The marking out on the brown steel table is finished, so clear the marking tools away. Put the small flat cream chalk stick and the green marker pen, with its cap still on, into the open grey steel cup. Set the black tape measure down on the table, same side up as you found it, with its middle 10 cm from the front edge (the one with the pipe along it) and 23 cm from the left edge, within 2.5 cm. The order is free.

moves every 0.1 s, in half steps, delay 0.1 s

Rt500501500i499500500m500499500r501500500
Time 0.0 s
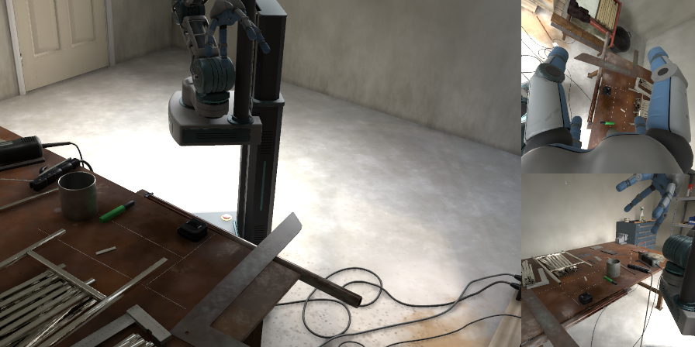C531 R489642645531573439414494449160t500407658i593500658m500593658r407500658e443640735

R498508494498496501500t500503501i496500502m500496502r504500502
R492524484497492503500t500507502i490500503m500490503r510500503
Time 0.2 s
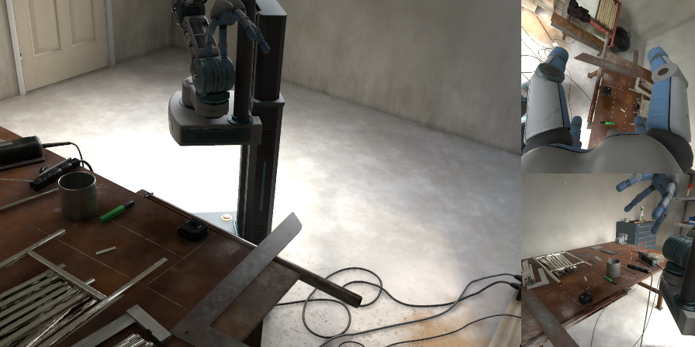C531 R489642645531573439414494449160t500407658i593500658m500593658r407500658e443640735

R484542470496486506500t500504501i493500502m500493502r507500502
R479560456495480508500t500514504i478500505m500478505r522500505
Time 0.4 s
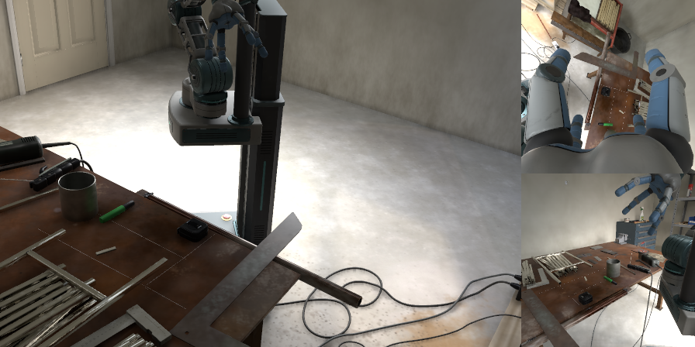C531 R488645643532573439416492446157t500411659i587500660m500587660r413500660e440640734

R474572443493474509500t500501498i501500497m500501497r499500497e393472459
R470580438492472512500t500501500i499500500m500499500r501500500e396446462
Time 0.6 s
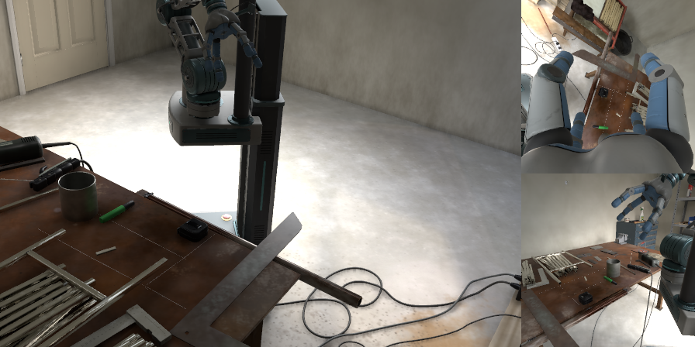C531 R486652637535572441422488439141t500418661i578500662m500578662r422500662e432640731

R469584441492470512500t500507501i490500501m500490501r510500501e437420479
R474586443492470512500t500500499i501500499m500501499r499500499
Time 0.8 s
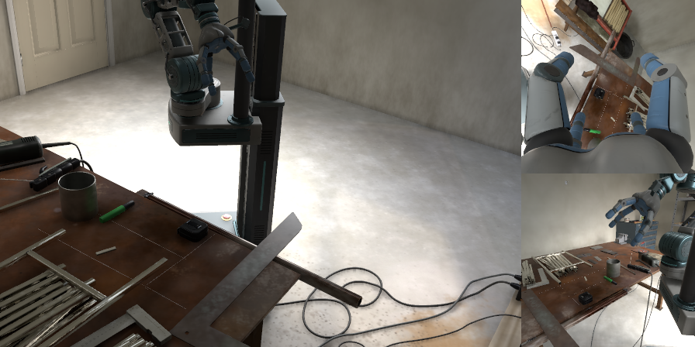C531 R483661631538573443429483432146t500416659i581500660m500581660r419500660e421634726

R474588443493470509500t500507501i490500501m500490501r510500501
R474586442493470509500t500496497i508500496m500508496r492500496
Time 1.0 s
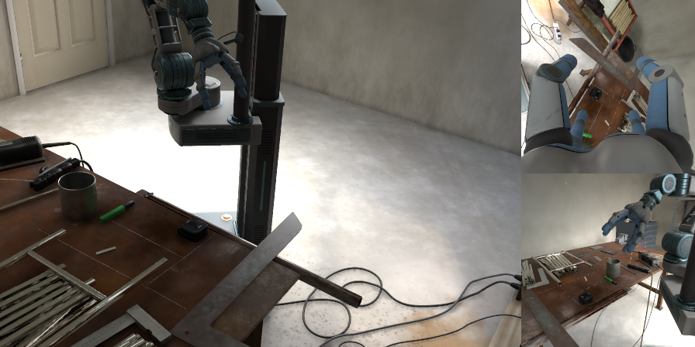C531 R480670625541573445438478425137t500420660i576500661m500576661r424500661e419625725

R470586438490470508500t500499498i505500497m500506497r494500497
R470586437491470510500t500498498i505500497m500505497r495500497
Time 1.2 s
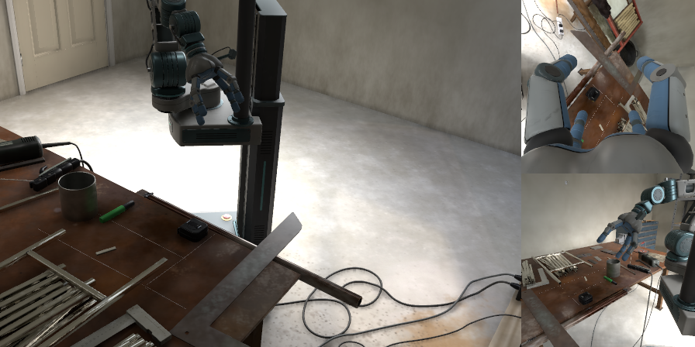C531 R478679619544573448447474419138t500420659i577500660m500577660r423500660e424619720

R470586437491470510500t500503499i500500498m500500498r500500498
R472586436491470510500t500504500i498500499m500497499r503500499
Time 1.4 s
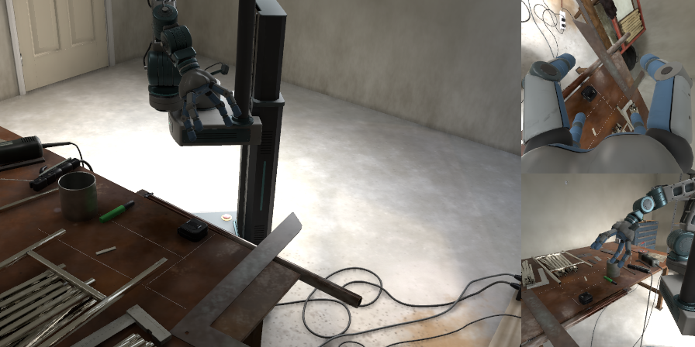C531 R475688612547573451458469415142t500419658i580500658m500580658r420500658e427614711

R470586437491470510500t500504500i496500500m500496500r504500500
R470584437492470512500t500505500i495500500m500495500r505500500
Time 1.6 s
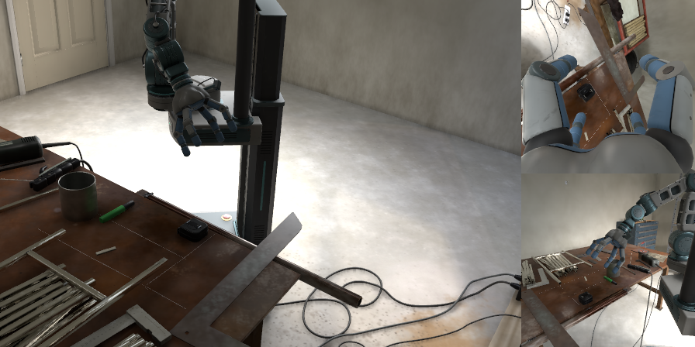C531 R472698606550574454469465411137t500422658i578500657m500578658r422500658e428613698

R472584436492470512500i495500500m500495500r505500500
R472586436492472512500t500504500i495500500m500496500r504500500
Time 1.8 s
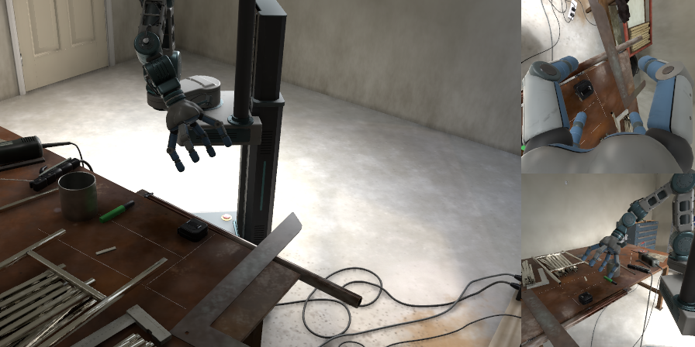C531 R469706599552574458481462410131t500425658i576500658m500576658r424500658e427614684

R473582440491474510500t500505500i495500500m500495500r505500500
R475574445491474510500t500505500i495500500m500495500r505500500
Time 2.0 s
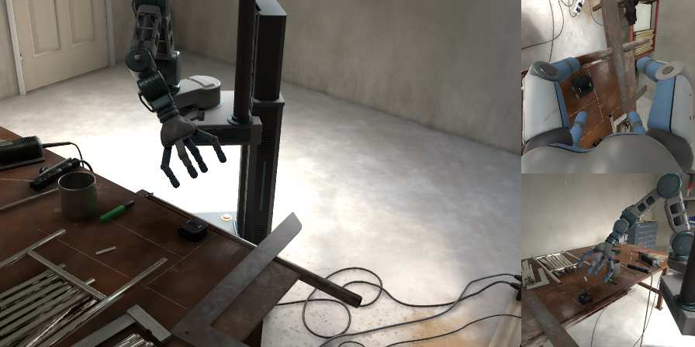C531 R467716593553575461492459409127t500427658i573500658m500573658r427500658e426618672

R479558456493480509500t500505500i495500500m500495500r505500500
R484542470496486506500i495500500m500495500r505500500
